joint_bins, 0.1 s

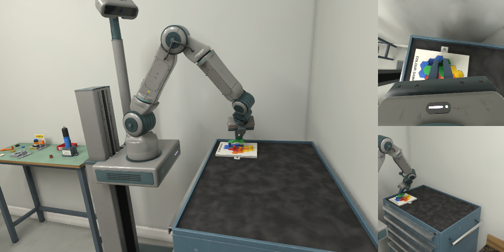R joints 11 28 16 116 -141 -48 -125, 485 146 59, -10 57 -82, 99 17 0, 11. Torso joints 585. Base. Camera 514 -874 410, -24 93 -27, 97 23 -7

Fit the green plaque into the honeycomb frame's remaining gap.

128 129 128 128 129 130 127 0 128 128 128 128
